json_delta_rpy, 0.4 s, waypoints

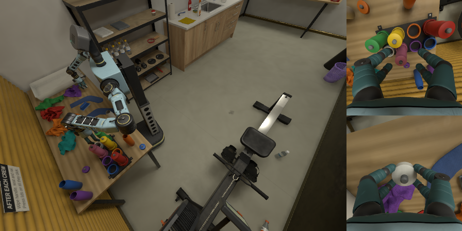R 365 -611 878, 0 0 -100, 0 100 0, 32, tips 20 -23 129, 19 25 130, -19 26 131, -19 -25 130. L 331 329 1102, 0 1 -100, 0 100 1, 54, tips 19 35 131, 19 -35 131, -19 -35 131, -19 35 131. Base. Camera 32 942 1869, -27 -49 -83, -84 54 -5

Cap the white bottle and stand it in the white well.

{"right": {"position": {"x": 0.0, "y": 0.2, "z": -0.5}, "rotation": {"roll": 0.0, "pitch": -0.1, "yaw": 0.0}, "grip": 0.16, "thumb": {"thumb_x": -1.2, "thumb_y": 25.4, "thumb_z": -10.9}, "index": {"index_x": 0.0, "index_y": -40.4, "index_z": -21.9}, "middle": {"middle_x": 0.0, "middle_y": -41.7, "middle_z": -22.0}, "ring": {"ring_x": 0.0, "ring_y": 40.8, "ring_z": -22.0}}, "left": {"position": {"x": -0.4, "y": 0.3, "z": 0.4}, "thumb": {"thumb_x": 0.6, "thumb_y": -0.9, "thumb_z": -1.0}, "index": {"index_x": 0.0, "index_y": 0.5, "index_z": -0.9}, "middle": {"middle_x": 0.0, "middle_y": -0.3, "middle_z": -0.9}, "ring": {"ring_x": 0.0, "ring_y": -0.7, "ring_z": -0.2}}, "base": {"forward": -2.2, "left": -2.2, "turn_left": 1.4}}
